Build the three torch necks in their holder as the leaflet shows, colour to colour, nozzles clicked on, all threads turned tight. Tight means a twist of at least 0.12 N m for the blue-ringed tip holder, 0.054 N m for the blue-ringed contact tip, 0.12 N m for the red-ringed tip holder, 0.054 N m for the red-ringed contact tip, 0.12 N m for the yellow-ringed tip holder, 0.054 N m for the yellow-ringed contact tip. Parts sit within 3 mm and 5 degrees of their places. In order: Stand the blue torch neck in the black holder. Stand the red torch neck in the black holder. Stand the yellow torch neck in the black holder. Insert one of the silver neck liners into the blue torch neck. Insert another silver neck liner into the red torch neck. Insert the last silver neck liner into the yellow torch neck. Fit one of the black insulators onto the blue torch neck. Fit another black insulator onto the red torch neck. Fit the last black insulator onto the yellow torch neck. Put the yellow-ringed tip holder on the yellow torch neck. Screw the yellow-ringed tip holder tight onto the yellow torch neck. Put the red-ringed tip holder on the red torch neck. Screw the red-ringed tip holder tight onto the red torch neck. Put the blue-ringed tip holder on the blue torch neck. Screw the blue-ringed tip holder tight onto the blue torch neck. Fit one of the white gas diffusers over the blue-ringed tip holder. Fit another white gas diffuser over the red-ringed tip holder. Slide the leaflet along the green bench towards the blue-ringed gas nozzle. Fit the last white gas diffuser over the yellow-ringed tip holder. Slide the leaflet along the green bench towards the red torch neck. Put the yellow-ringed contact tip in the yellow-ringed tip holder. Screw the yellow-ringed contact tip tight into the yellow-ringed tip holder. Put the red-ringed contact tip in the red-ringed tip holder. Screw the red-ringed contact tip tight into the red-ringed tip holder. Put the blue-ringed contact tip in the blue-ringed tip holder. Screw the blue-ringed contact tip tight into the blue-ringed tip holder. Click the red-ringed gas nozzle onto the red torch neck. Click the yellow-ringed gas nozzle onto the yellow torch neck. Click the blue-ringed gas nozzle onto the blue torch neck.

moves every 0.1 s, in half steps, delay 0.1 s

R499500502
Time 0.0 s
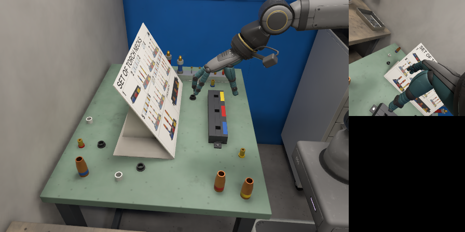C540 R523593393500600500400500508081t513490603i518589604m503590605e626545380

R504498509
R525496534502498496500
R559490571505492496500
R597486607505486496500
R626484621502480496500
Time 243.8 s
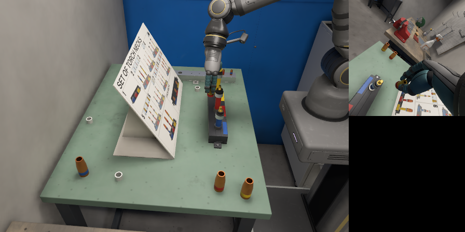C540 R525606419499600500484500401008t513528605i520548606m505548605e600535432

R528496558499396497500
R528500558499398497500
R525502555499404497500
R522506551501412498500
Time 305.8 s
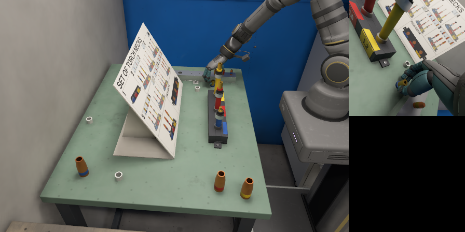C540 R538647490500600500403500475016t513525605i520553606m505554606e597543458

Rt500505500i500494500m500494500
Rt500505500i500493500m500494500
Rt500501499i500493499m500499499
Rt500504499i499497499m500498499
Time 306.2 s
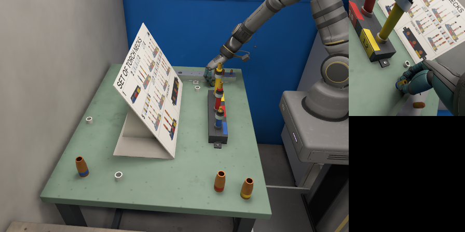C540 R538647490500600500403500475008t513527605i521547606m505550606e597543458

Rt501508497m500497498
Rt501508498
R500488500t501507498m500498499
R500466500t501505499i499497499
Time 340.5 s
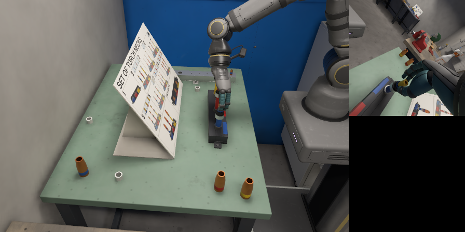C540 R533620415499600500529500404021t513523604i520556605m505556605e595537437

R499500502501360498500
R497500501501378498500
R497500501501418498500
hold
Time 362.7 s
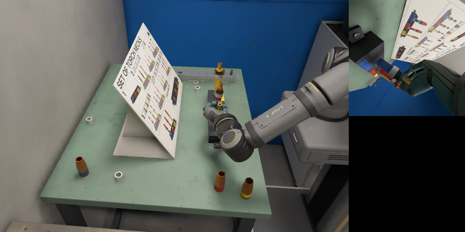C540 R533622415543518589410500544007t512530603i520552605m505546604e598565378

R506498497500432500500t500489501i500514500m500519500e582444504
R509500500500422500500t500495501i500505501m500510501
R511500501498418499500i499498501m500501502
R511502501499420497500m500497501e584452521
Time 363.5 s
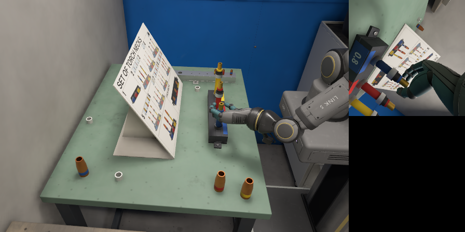C540 R533622415470517594405500470027t512520604i520560606m505559606e624551382

R503500504498468499500
R503500504500476500500
R501500503500484500500
hold
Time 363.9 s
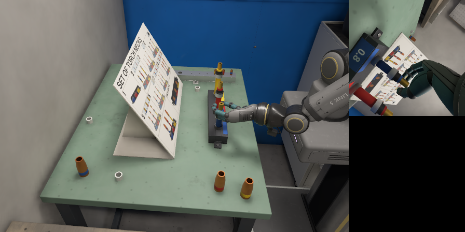C540 R533622415452518586413500452027t512520604i520559606m505559606e628551382

hold
hold
Ri500498500m500499500
Rt500505500i500494500m500494500
hold
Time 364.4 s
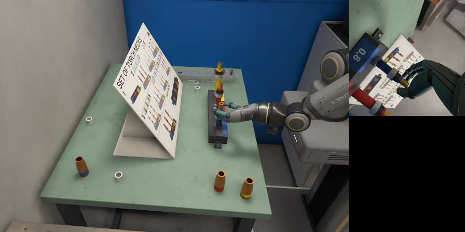C540 R533622415451518585413500450026t512520604i520559606m505558606e628551382

Rt500505500i500494500m500494500
Rt500504500i500494500m500494500
Rt500504500i500494500m500494500
Rt500504500i500493499m500494499
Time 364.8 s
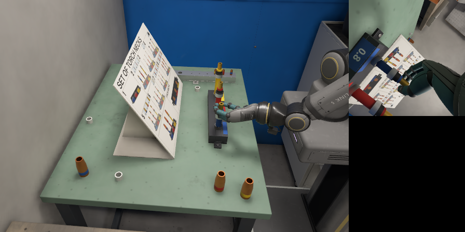C540 R533622415451518585413500450013t513525605i520551606m505550606e628551382

Rt500499500i500498499m500494499
Rt501509497i499494498m500496498
Rt503526489i497487495m499490494
Rt505539479i496480491m499484490
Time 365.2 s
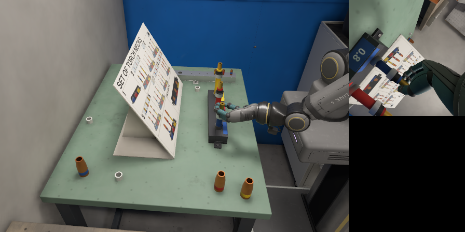C540 R533622415451518585413500450008t513526604i520548605m505546605e628551382

R503500499t506537477i496480489m499484489
R504500489t505532479i496480489m500488492
R507500479t504529482m499489493
R510502473i496480490
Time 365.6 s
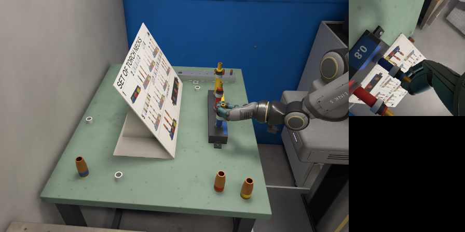C540 R533622416452518586413500451000t514536601i520545604m504539601e628551382

R507500470500514500500t505530480i496481490e494498503
R501500469500538500500t505531479i495480490m499488492e472506494
R495500468500560500500e449516486
R489500469499572497500e441536470
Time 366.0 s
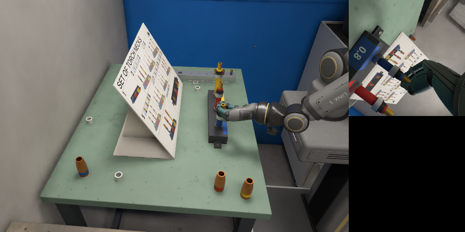C540 R533621416467517593406498467000t513535602i520545605m505538602e624552381

R485502469499576497500e441556459
R482502470499578497500e436572454
R480504469499578497500e427584458
R477504471497578496500e413584471
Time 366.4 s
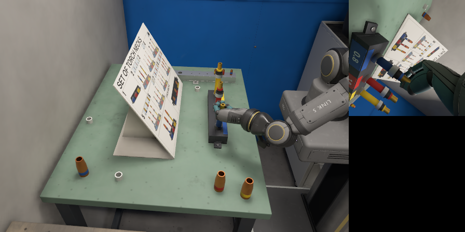C540 R534621416511517598401498511000t513533603i520542604m504537601e614561375

R474504472497578496500e397580489
R470504475496578498500e384574508
R474506477496562498500
R479504475498538499500
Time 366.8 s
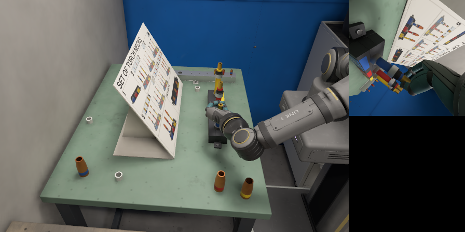C540 R533622416552517584415499552000t512534602i520543604m504537601e598573374

hold
hold
hold
R484504475498498499500t506532480i495483491m499491493
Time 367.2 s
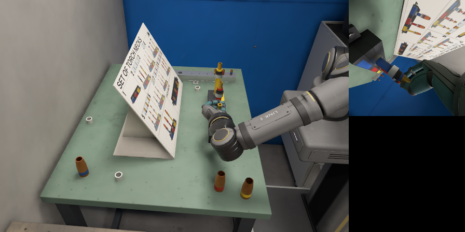C540 R533622416558517580419500559000t512534602i520543604m504537601e595575375

R489504483t502517492i498491496m500495497
R496504491t500499500i500499500m500499500
R497504494i500501500m500501500
Rt500499500i499501500m500501500
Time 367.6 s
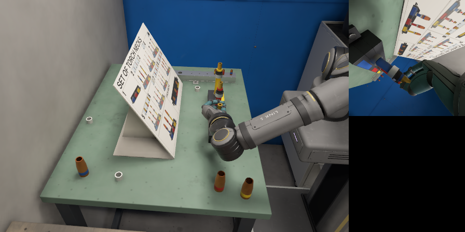C540 R533622416557517580419500558000t512531603i521546605m504540603e596574375

Rt500500499i499501499m500501499
Rt500498499i500502499m500502498
Rt501490500i500510499m501513500
Rt501486501i500514499m501519501
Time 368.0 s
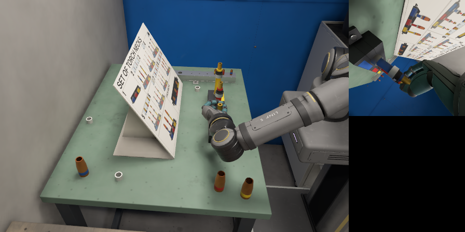C540 R533622415557517580419500558006t512529602i520549604m504545603e596574375

Rt500490502i500515500m502520502
Rt500496502i499508501m501511502
Rt500500501i500501501m500501501
Rt500499500i500499501m500499501
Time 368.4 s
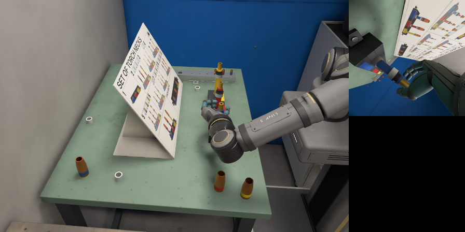C540 R533622415557517580419500558031t513519605i520563605m506562605e596574375

hold
R499496502t500498500
R499478502
R498452504
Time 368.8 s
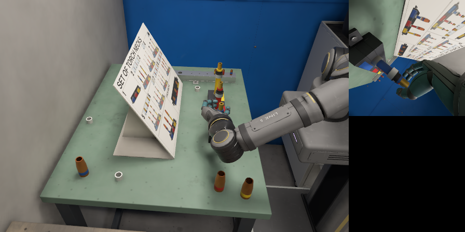C540 R533621415557517580419500558031t513518604i520562606m506561605e596574375

R498414508500498500500
R499382515500494500500e530432521
R497360535500480500500e552406530
R495354559500462500500e574388547
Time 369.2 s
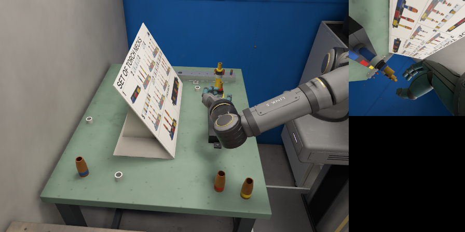C540 R532602418552518583415500553031t513518604i520562606m506561605e600564378

R491372588499442502500e598376567
R490400611496428503500e609374593
R489440612486428504500e598384617
R491472604474436502500e581400635
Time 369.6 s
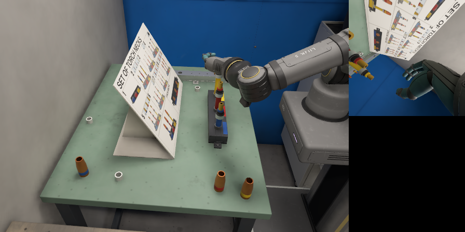C540 R530586433522521595403499522031t513518604i520562606m506561605e617543391

R490496595465446501500e570430622
R489514596451452498500e567462582
R488524601437454495500e558480561
R488528598429460493500e537482566
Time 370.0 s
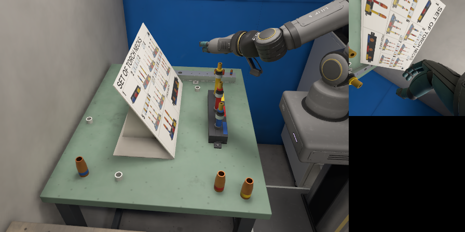C540 R527588450492549587401502490031t513518604i520562606m506561605e628534407

R488530589431468492500e510478583
R486532584437478491500e489478596
R487540579438486489500e471482600
R487552579437492486500e453488595
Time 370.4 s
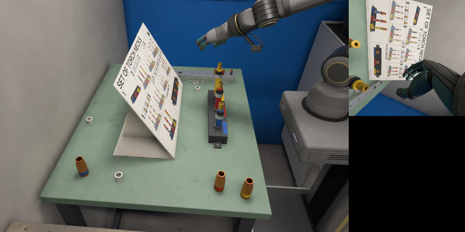C540 R525594461486576564403501477031t513518604i520562606m506561605e629531422

R487564579436496483500
R484584580434498483500
R481604581430498482500
R481620576432498486500
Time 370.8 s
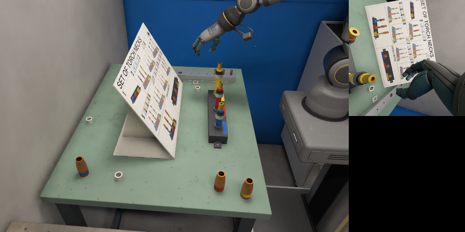C540 R523610474496596526403502475031t513518604i520562606m506561605e614531435

R483630566442498489500
R489628549456500492500
R493620533472500496500
R497604519485500499500
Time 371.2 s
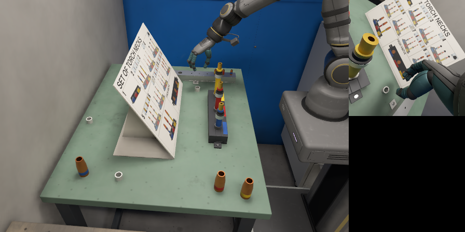C540 R521631482500600502403501474031t513518604i520562606m506561605e595539447

R499586511493500501500
R500568504
R501548503
R500530500
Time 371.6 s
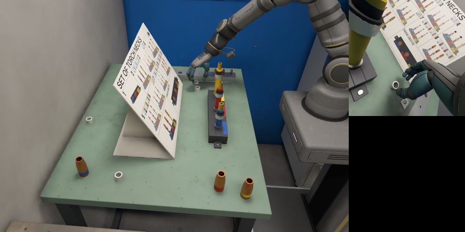C540 R521642482500600500403500474031t513518604i520562606m506561605e590544453

R500516500
hold
hold
hold
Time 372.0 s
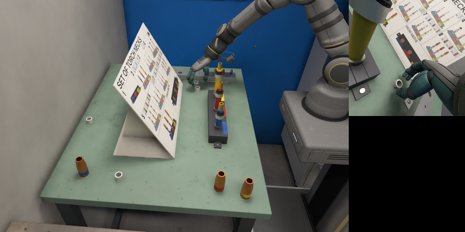C540 R521644482500600500403500474031t513518604i520562606m506561605e589545453

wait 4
R497512496
R496524495
R496530495
R497526496
R500516500
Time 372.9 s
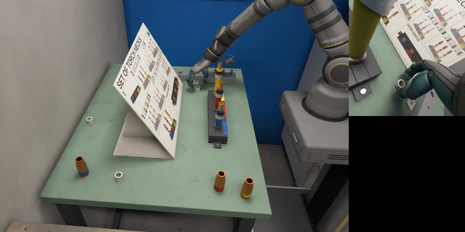C540 R521648482500600500403500474031t513518604i520562606m506561605e588547455

R500508500
R500504500
hold
hold
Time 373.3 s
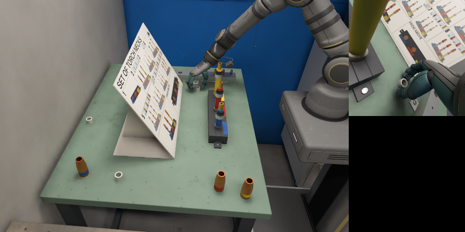C540 R521649482500600500403500474031t513518604i520562606m506561605e588547455

hold
Rt500503500i500496500m500497500
Rt500505500i500494500m500495500
Rt500505500i500494500m500495500
Rt500505500i500494500m500495500
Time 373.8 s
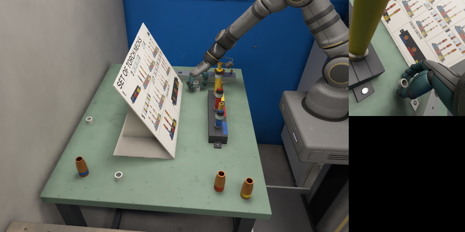C540 R521649482500600500403500474024t513521604i520557606m506558605e588547455

Rt500504500i500494500m500495500
Rt500504500i500494500m500494500
Rt500499500i500493500m500494500
Rt500504499i499498499m499499499
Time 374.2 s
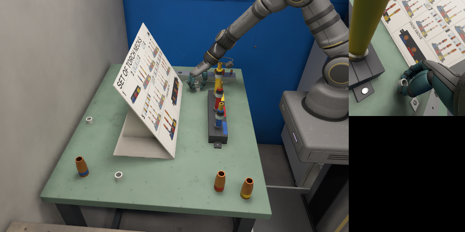C540 R521649482500600500403500474016t513523605i520552606m506553606e588547455

Rt501509497i499497498m499498498
Rt501511497
R500496500t501511498i500496499m500496499
R500476500t500509498i499495499
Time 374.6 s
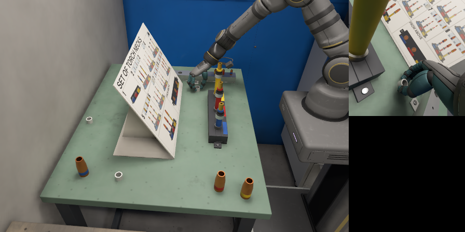C540 R521649482500600500403500474015t513525604i520551605m505553605e588547455

R500450500501502498500m500495498
R500414496
R502384488
R505360471500502500500t501507498m500496498
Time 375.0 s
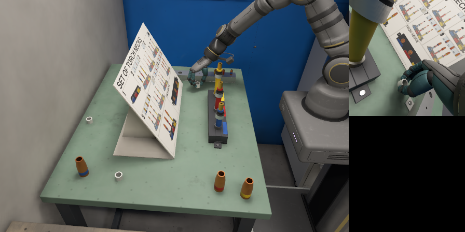C540 R521638481500600500403500475014t513525604i520551606m505553605e592542450

R509350455500506500500t501506499i500497499
R515354431498510499500t501507498m500496499
R518366408498514499500t500509498i499496499
R524392381498518499500
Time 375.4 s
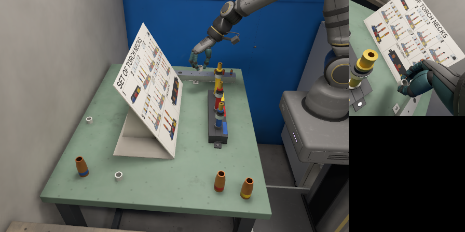C540 R522616473500600500402500478015t513524604i520551606m505553605e606533439

R526420360500522500500
R530452345500524500500m500495498
R530478341500526500500
R529500347497524501500
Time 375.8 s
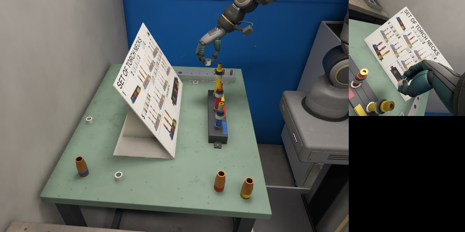C540 R528603447500600501400500492014t512525605i520551606m506553606e624530431

R526516357497522501500
R522526375497520501500
R519532394498518499500
R516534416498514499500
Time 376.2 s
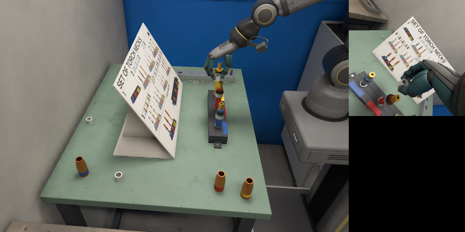C540 R531606427500600500400500503014t512525605i520551606m506553606e631530426

R513534434498510499500
R508532456
R503528474
Rt501508498m500496498
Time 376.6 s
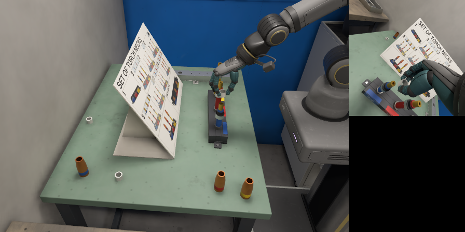C540 R534612416500600500400500509014t512525605i520551606m506553606e630530424

R499510497t501506499i500497499
hold
hold
Rt501507498m500497499
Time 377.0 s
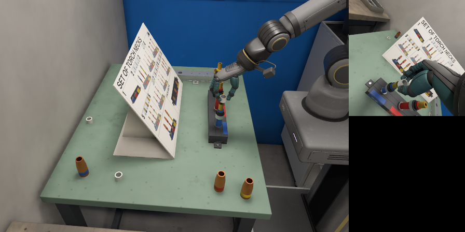C540 R534613415500600500400500509015t512524605i520550606m506553605e629530424

hold
hold
hold
hold
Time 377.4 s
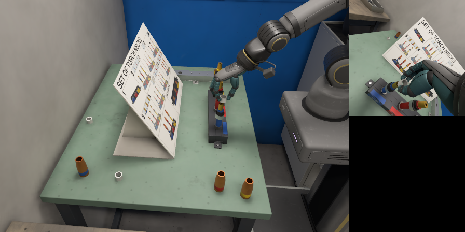C540 R534613415500600500400500509015t513524605i520551606m506553605e629530424

hold
hold
R498500504
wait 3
R496500498
R493500496
R493500496
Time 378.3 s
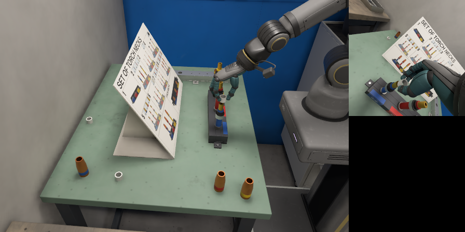C540 R533614415500600500400500509015t513524605i520551606m506553605e629530424

hold
hold
hold
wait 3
R491500500497500476500
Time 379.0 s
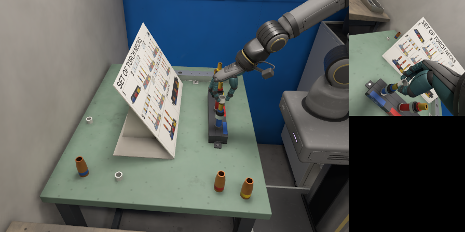C540 R533614415500600500400500509015t513524605i520551606m506553605e628530424

R482504499496500452500
R477506501495500434500
R476510503495500434500
R483508502495500450500
